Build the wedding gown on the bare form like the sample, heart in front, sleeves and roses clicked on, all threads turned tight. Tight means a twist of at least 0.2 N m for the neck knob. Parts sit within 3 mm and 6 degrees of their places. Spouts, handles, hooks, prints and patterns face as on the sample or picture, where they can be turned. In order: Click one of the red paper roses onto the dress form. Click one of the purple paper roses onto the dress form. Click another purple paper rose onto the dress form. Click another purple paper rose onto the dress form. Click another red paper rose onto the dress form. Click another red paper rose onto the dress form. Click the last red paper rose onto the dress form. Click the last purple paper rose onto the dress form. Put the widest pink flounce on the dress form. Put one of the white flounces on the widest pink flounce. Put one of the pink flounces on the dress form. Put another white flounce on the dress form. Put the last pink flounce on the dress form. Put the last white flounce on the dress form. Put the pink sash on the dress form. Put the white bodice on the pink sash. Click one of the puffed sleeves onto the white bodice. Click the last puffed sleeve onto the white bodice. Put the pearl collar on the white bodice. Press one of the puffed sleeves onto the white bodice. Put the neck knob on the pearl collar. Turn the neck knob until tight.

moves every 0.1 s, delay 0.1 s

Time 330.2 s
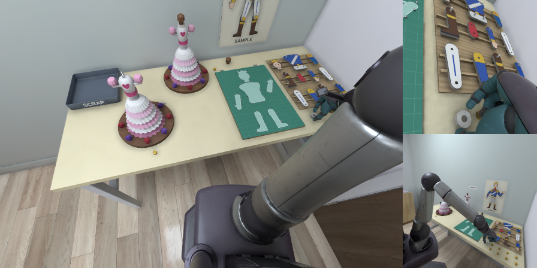C559 R616634348497600501533500594017t515525624i515570625m506544574r490540566l478539560e556532275

Rt500504500i500496500
Rt500504500i500496500
Rt500504500i500496500
Rt500504500i500495500
Rt500502499i500497499
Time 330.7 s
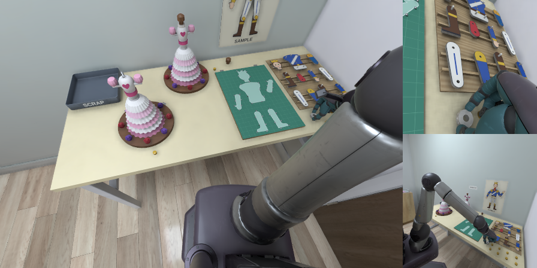C559 R616635348497600501533500594010t515529625i515566626m506544574r490540566l478539560e557532276

Rt500506498i501494498m500500498r500500498l501500498
Rt501510497i502491497m500500497r500500497
R497495501i501492498m500500497r500500497l501500497
R492487502i501492498m500500497r500500497
R480479505500498500500m500500497r500500497l501500497
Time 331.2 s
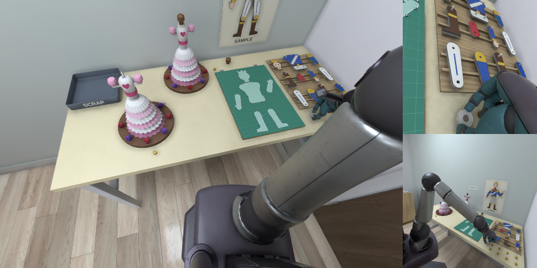C559 R616634349497600501533500594009t515530624i516564625m506544571r490540563l479539557e556532275

R465474508500496500500m500500497r500500497
R451473511500495500500m500500497r500500497l500500498
R442473513500494500500m500500497r500500497l500500498
R438473514500493500500
R436474513500493500500m500500497r500501498l500501498
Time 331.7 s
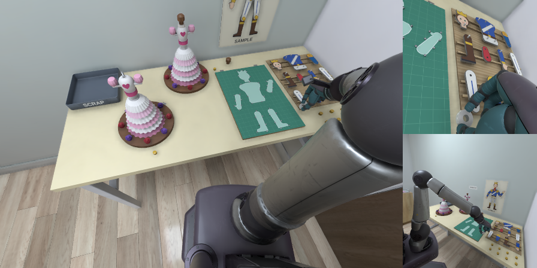C559 R599624353497600501527500596009t515530624i516564625m507544566r491540559l479539554e547529268

R436474512500493500500
R435475512500494500500m500501498
R435475511500494501500r499501499l500501499
R435475510500493501500m500501499
R435474509500493501500
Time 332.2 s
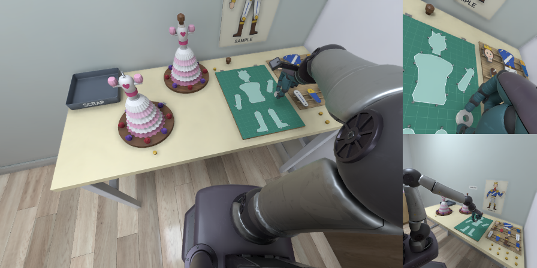C559 R571613358497600500517500598009t515530624i516564625m507545563r490541557l479541552e540528256

R435474508500493500500r500502499l500501499
R435474506500493500500
R436473505500493500500
R436473503500494501500
R435473502500494501500
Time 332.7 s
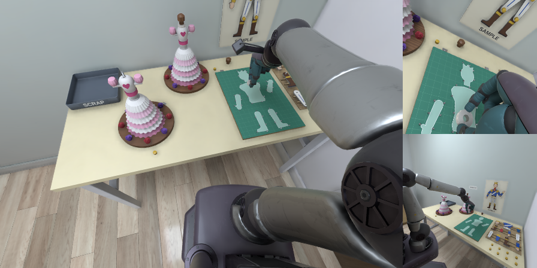C559 R543602362498600500507500600009t515530624i516564625m507545563r490543556l478542551e539529249

R435473500500494501500
R436473498500493500500
R436473496500493500500
R436473493500493500500
R436473491500493501500
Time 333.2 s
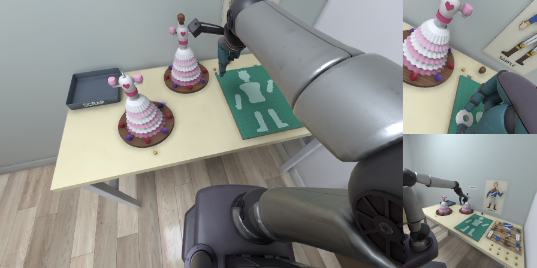C559 R516590362498600500498500600009t515530624i516564625m507545563r490543556l478542551e540529248

R436473489500493501500
R437474486500493501500
R437475484500494500500
R437476481500494500500
R437477479500494501500
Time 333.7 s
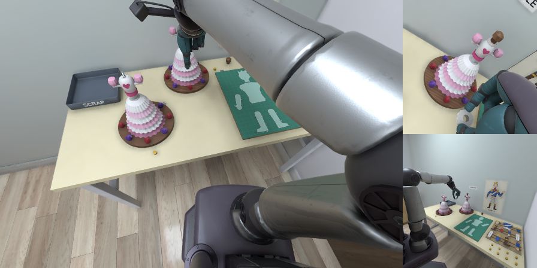C559 R488580356497600499488500599009t515530624i516564625m507545563r490543556l478542551e541528252

R438478477500493501500
R439480475500493501500
R440482474500493500500
R441485473500494500500
R449489475500495500500
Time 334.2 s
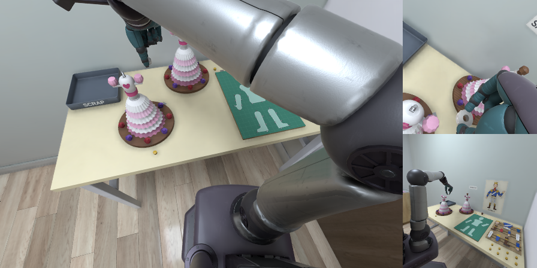C559 R462571347497600499478500598009t515530624i516564625m507545563r490543556l478542551e540528262

R460494479500496501500
R474498486500497501500
R487500492
hold
hold
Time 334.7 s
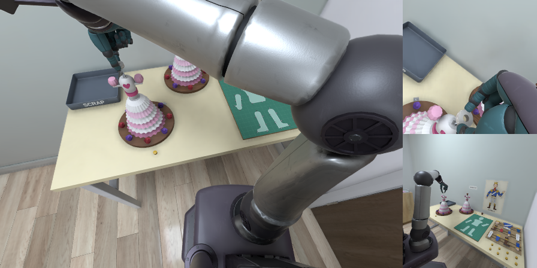C559 R448569340497600499474500596009t515530624i516564625m507545563r490543556l478542551e536530271

hold
hold
hold
R503499500
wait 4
R501506499
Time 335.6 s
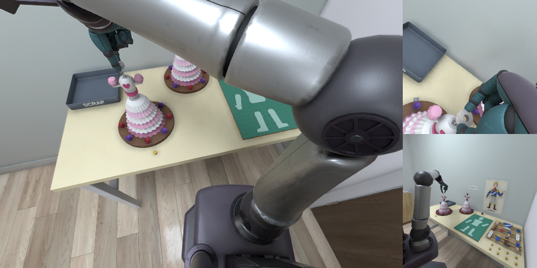C559 R448569340497600499474500596009t515530624i516564625m507545563r490543556l478542551e536530271

R501512498
R501516498
R501515499
R501513499
R501512499
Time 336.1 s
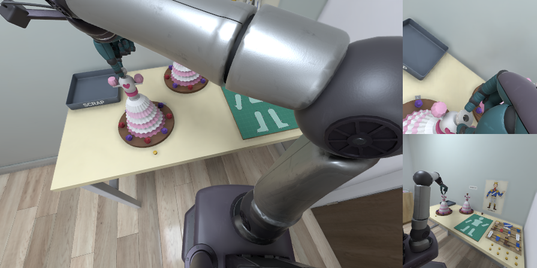C559 R448575340497600499474500596009t515530624i516564625m507545563r490543556l478542551e537529270

hold
R501504499
hold
hold
hold
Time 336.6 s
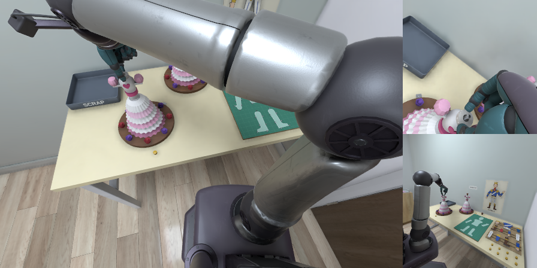C559 R448577340497600499474500596009t515530624i516564625m507545563r490543556l478542551e537529270

R501498499t501504499i500496499
Rt500499500i500499500
R501497500t500498500i500502500
R502496500t500499500i501501500
R504491500t500498500i500503500
R509486500501500499500t500495500i500504500m500500501
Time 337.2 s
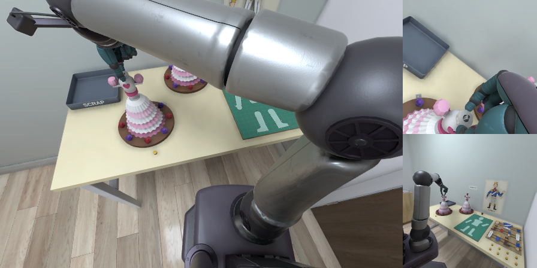C559 R448577340497600499473500596012t515528624i516566625m507545563r490543556l478542551e537529270

R518485502t500493500i500506500m500499505r500499502l500499501
R524489503501500498500t500494500i500505500m500498507r500498506l501498505
R523498503500500498500m500498508r500499505l500498504
R517505502500500498500i499501500m500500506r500499503l501498506
R510506501r500498503
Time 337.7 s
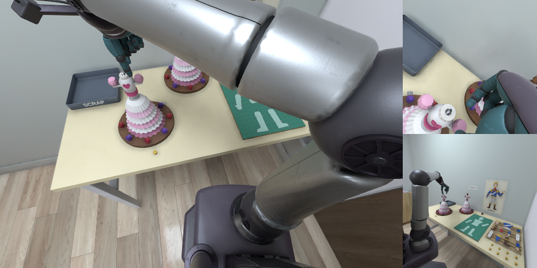C559 R455572341499600500474500596022t515521624i516573625m507543570r490541561l478540554e539529265

Rm500501502r500498503l501499504
Rr500499503
R501500499
Rr500501501
Rr500501501
Rr500501501
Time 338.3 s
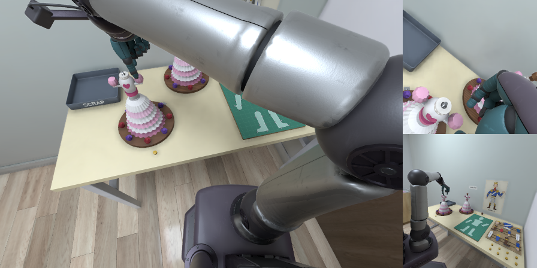C559 R457574341500600500474500596023t515521624i515573625m507544574r490540565l479539559e539529264

R501501500
R500508500
R500516500
R500519500
R501517500t500505500i500495500
R501511499
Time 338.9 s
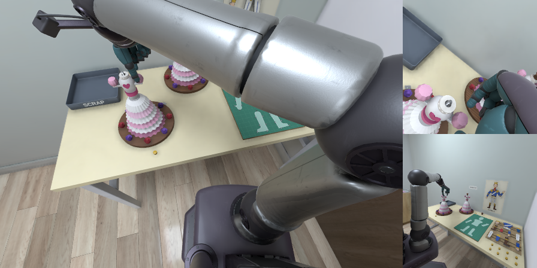C559 R457578341500600499474500596023t515521624i515573625m507544574r490540566l479539560e539529264

R501506499i500495500
R501502499t500504500i500495500
Rt500504500i500495500
Ri500495500
Rt499504500i500495500
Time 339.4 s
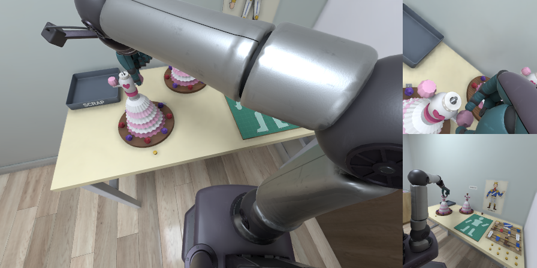C559 R457582341500600500474500596013t515527624i515566625m507544574r490540566l479539560e539529264

Rt500503499i501496499
Rt500507498i501493498m500500498r500500498l500501498
Rt501511497i502489496m500500497r500500497l501500497
R501500500500497500500l501500497
R501499501501494500500t501512497i502489497m500500497r500500497l501500497
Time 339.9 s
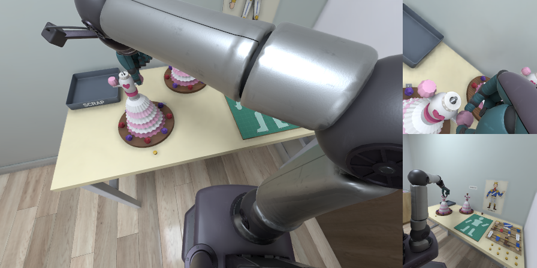C559 R457582341500600500474500596010t515529624i515563625m507544572r490540564l479539558e539529264

R501499502501491500500m500500497r500500497
R500499503500490500500m500500497l500500498
R500499502500492500500t501511497m500500497r500500497l500500498
hold
R501499500m500500497r499501497l500501498
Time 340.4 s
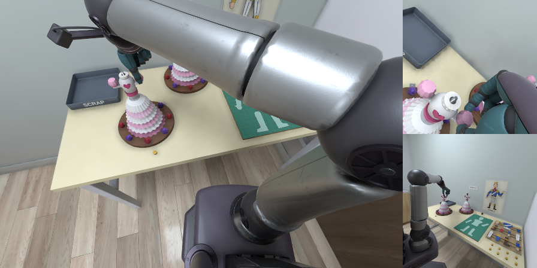C559 R456582342500600500463500593010t515529624i516563625m507544568r491540560l479539554e540529263

hold
Rm500500497
Rm500501498r500501499l500501499
hold
hold
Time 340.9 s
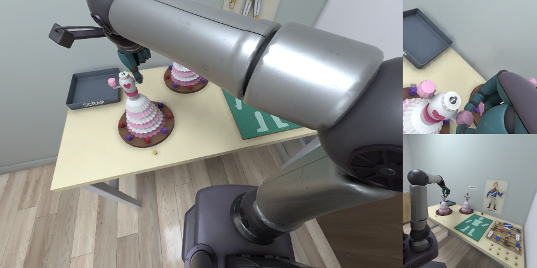C559 R456582343500600500462500592010t515529624i516564625m507545563r490541557l478541552e540529263

R501499498t501506498i501493498
Rt500501500i500499500
R501498498t500498500i500502500
R501498499t500497500i500504500
R501495500t500497500
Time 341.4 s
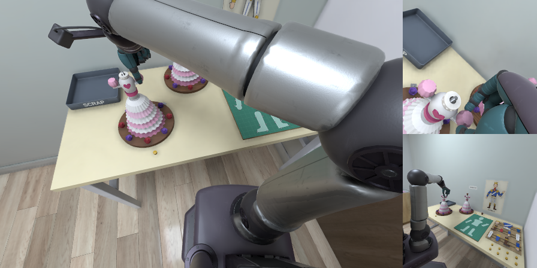C559 R456581342500600500462500592013t516528624i516565626m507545563r490542557l478541552e540529263

R501491500i500503500m500499501r500499501l500499501
R501485500m500499505r500498503
R501478500m500500506r500499506l501499505
R501476499m499500506r500500504l501499505
R501483499i499500500m499500506r500499503l500499503
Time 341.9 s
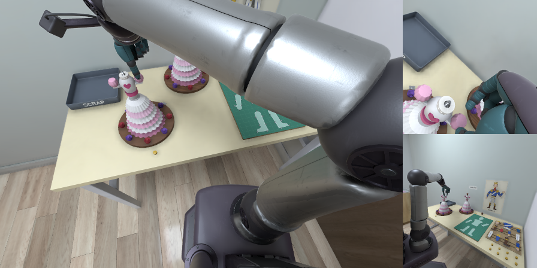C559 R456576343500600500462500592017t515525624i516569626m507544568r490540561l479540555e540529263

Rm500500502r500500502l500500502
Rm500500502r500500502l500500502
Rm500500502r500500502
Rr500500502l500500502
hold
Rt499497501i500504501m500500503
Rt499487502i500514502m499501516
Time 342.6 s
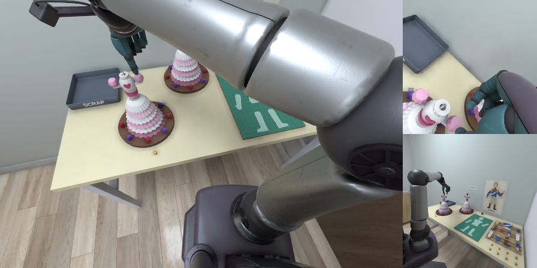C559 R456573342500600500462500592017t515525624i515569626m506544574r490540565l478539559e540529263

Rt499475501i503523501m498519539
Rt500470498i506527498m497550546
Rt501475497i506521497m499555533r500500501
Ri506513497m502539512
Rm503521501
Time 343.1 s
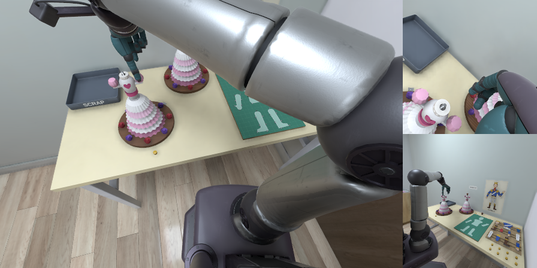C559 R456573342500600500462500592084t515494624i520600626m504586625r490540566l478539560e540529263

Rm502509499
R501499500t500503501i501497501m501498499
R508499505t500515501i500484501m500489499
R517500512t500511501m500488500
R530504522500501501500t500512500i500488500m500487500
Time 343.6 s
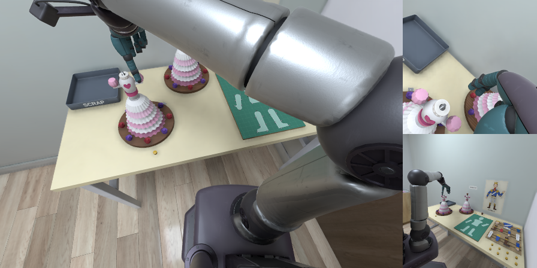C559 R457573343500600500462500592092t515493624i524599625m507600625r490540566l478539560e540529263

R539508531t499510500i500489500m500487501
R545513538499502502500t500512500i500488500m500488500
R548517541t500512500i500488500m500488500
R548520543499502502500t500510500i500495500m500495500
R547522542t500503500i500496500m500495500
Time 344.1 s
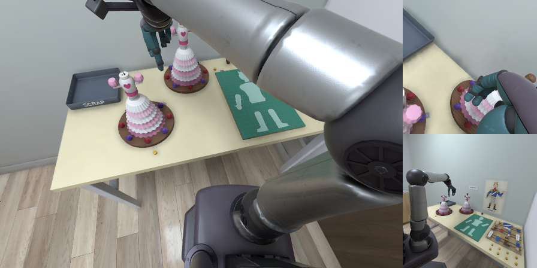C559 R472577356499600499463500593052t515512625i524578625m506580625r490540566l478539560e541528262

R546524543500502501500t500503500m500497500
R544526543500502501500t500503500m500497500
R543528544500502502500t500504499i500498499m500498499r500500499
R542529544500502502500t500502500i500499500m500499500r500501500e510506532
R541529545500502502500
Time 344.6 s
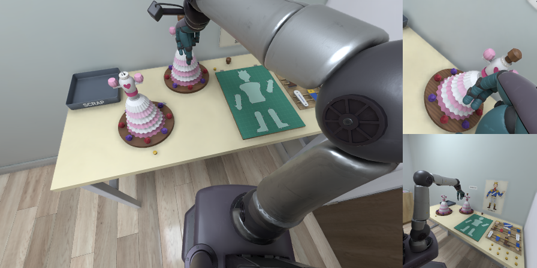C559 R491588374497600498465501594040t515519624i524574625m506574625r490540566l478539560e542529270

R540529545500502501500i500501500
R538529546500502501500
R538529546500502501500
R537529547500502502500
R537528547500502502500
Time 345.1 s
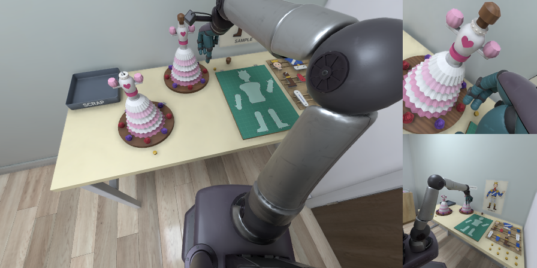C559 R507600394495600497468501595040t515519625i524574625m506574625r490541566l478539560e547534287

R537527548500502501500
R537527548500502501500
R536526549500502501500
R537525549501503502500
R536524548
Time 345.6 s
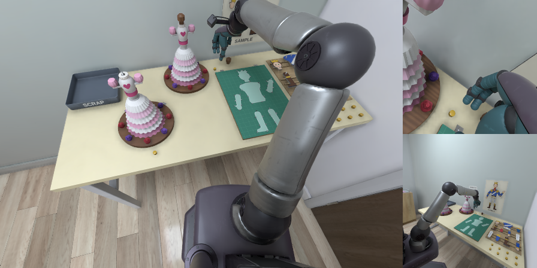C559 R522612415492600497470501596040t515519625i524574625m506574625r490541566l478539560e553544305

R534523545500502501500
R527521536500501501500
R520519526500501501500
R512512514
R506506506
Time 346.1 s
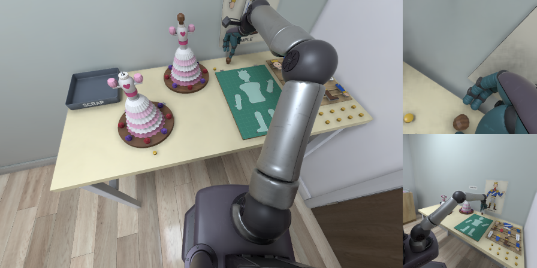C559 R535622433490599497473501596040t515519625i524574625m506574625r490541566l478539560e558559321

hold
hold
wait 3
R499499499
hold
R499499498
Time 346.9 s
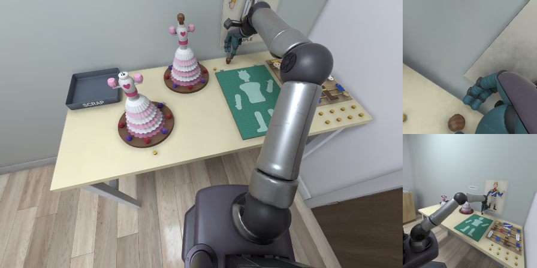C559 R537624434490599497473500596040t515519625i524574625m506574625r490541566l478539560e559561322

hold
hold
hold
R501507500
R501515500
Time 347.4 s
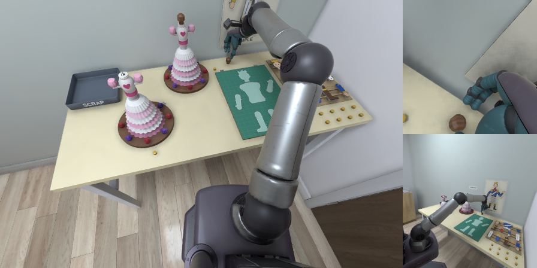C559 R536624434490599497473500596040t515519625i524574625m506574625r490541566l478539560e558561322

R501520500
R501519499t500506500i500496501m500495500
R501514499
R501509499t500505500i500496500m500495500
Rt500505500i500494500m500495500
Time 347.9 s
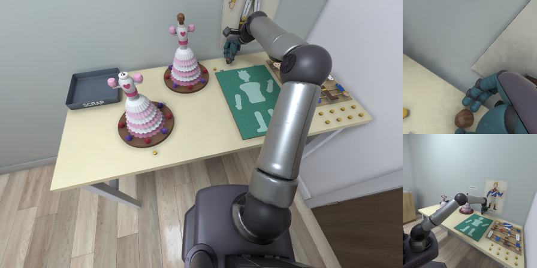C559 R537631434490599497473500596031t515524625i524571626m506569625r490541566l478539560e559563323

Rt500505500i500494500m500495500
R500500499t500505500i500494500m500495500
Rt500505500i500494500m500495500
Rt500503499i500498499m500498499
Rt500510497i499496498m500496498r500500498l501500499
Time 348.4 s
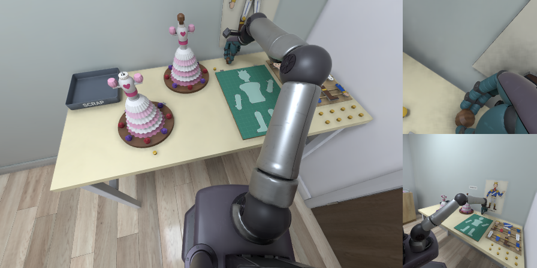C559 R537632434490599497473500596021t515528625i524564626m506564626r490541566l478539560e559563324

R500494498t501517495i499493498m500494497r500500497l501500497
R498482495500498500500t501518494i499492498m499492497
R493469487500493500500i499491498r500500497l501500497
R487458475500487500500m500491497r500500497
R481454465500482500500i498490497l500500498
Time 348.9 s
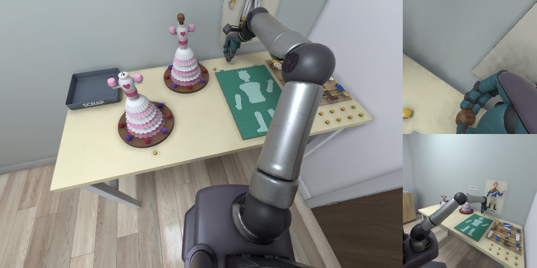C559 R535626432490599496469500595019t515530624i524564626m506564625r490541562l479539556e559561322

R476453458500479500500r500500497l500500498
R472454455500477500500
R469456453500476500500t502517495i499491497r500500497l500501498
R467458452500476501500e505482476
R466460452500477501500e504484478
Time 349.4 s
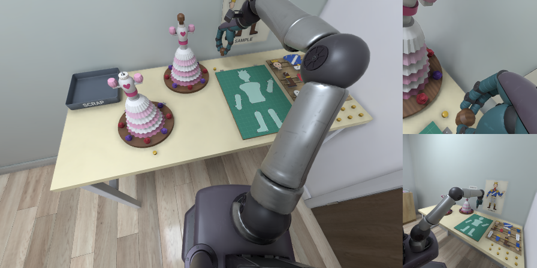C559 R524607414492600494441500581019t515530624i524563625m507564625r491540559l479540553e562551311

R465461452500477501500r499501498l500501498
R464462452499477500500
R462463452499477500500
R461464453499477500500m499491496r500502499l500501499
R459465454500477500500
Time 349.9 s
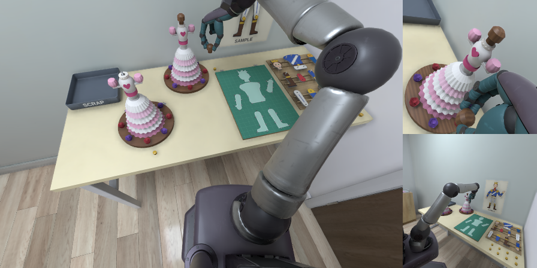C559 R509591394494600492418500557019t515530624i524563625m507564625r490541556l478541551e561544302

R458467454500477501500
R456469454500477501500
R455470454499477500500
R454472455499477500500
R452474455500477500500
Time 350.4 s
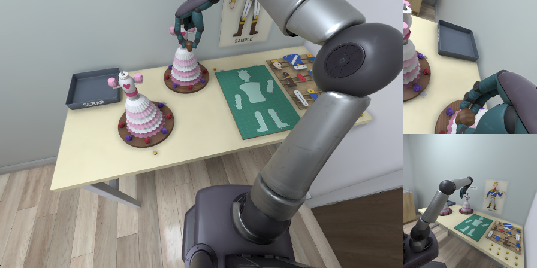C559 R488576373498600490403500522019t515530624i524563625m506563625r490543556l478542550e556540298

R451476456500477501500
R450478455500477501500
R449481456500477500500
R448484456500477500500
R448487457500477500500
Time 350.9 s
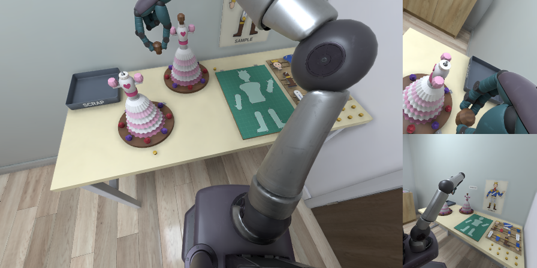C559 R469568357501600490400500492019t515530624i524563625m506563625r490543556l478542550e549540300

R449490458499478500500
R456495463499481500500
R466500470500485500500
R479502480500490501500
R489502489
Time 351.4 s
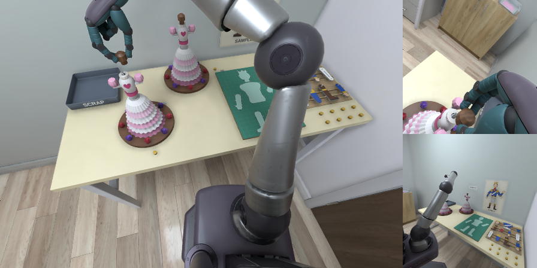C559 R450566342504599491407500464019t515530624i524563625m506563625r490543556l478542550e537544306

hold
hold
R501499499
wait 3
R502499499
hold
R502499499
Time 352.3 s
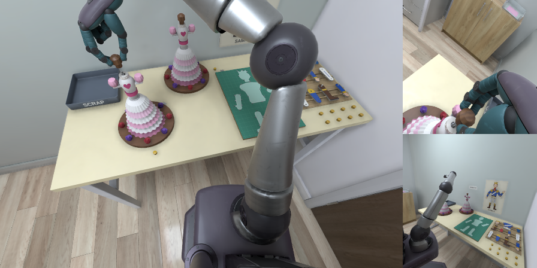C559 R448566340503599490408499461019t515530624i524563625m506563625r490543556l478542550e535544306

hold
hold
R501506498
R501512497
R501516497
R501513498
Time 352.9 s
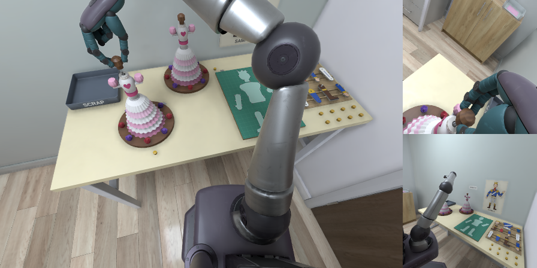C559 R448568340504599490408500461019t515530624i524563625m506563625r490543556l478542550e536544306

R502508499
R501504499
hold
Rt503517495i498491497
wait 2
R502501499500508500500
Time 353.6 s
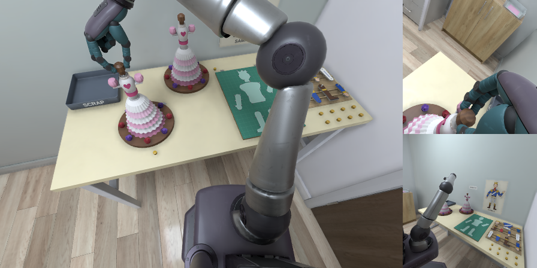C559 R448571340503600491408499461019t515529624i524562625m506563625r490543556l478542550e537544306

R502501499500516500500
R502500499500522499500
R502500499500523499500
R502501499500524500500
R502501499500524500500
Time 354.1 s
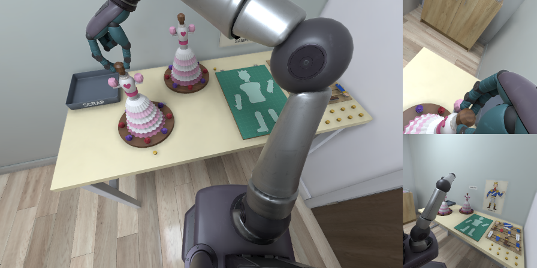C559 R448571340501599490401500484019t515530624i524562625m506563625r490543556l478542550e541539299

R502500499500524500500
R502500499500523500500t502513497i498493498m500494498
R502500499500516500500t501505499i499498499m500498499
R502500499500509500500t500499500i500501500m500501500
Rt500497500i500503500m500503500
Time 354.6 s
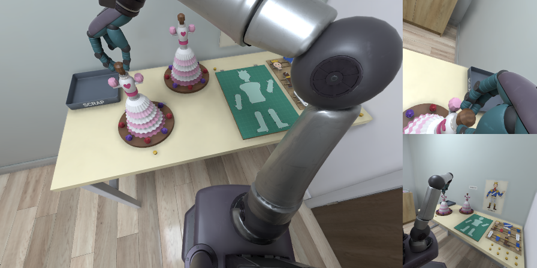C559 R448571340498599490401500514020t515529624i524563625m506564625r490543556l478542550e543534288

Rt500496500i500504500m500504500
Ri500503500
hold
Ri500502500r500499502l500499501
R501499499501500500500r500498506l501498505
R500499498506500499500r500499505l500498504
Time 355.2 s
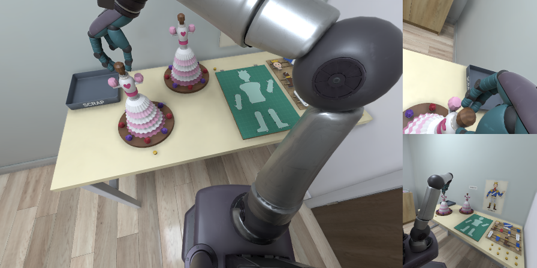C559 R448572340498599490401500516028t515525624i524568625m506569625r490543556l478542551e543533286

R500499497510499499500r500499503l501499506
R500498497510492499500r500498503
R501499498506483500500r500498503l501499504
R501499499502474500500r500499503l500500502
R501500499500468500500e499517542
